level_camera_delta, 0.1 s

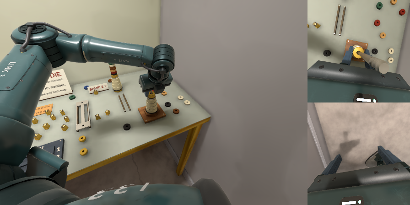R 324 956 -276, -3 98 -19, -83 -13 -54, 110. L -11 326 427, -18 88 44, 92 -1 40, 33. Base. Head 21 42. Camera 1275, 0 67 74, 100 0 0

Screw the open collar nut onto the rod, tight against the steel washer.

R500500500 L500501501500548501491 B500500500 E500499
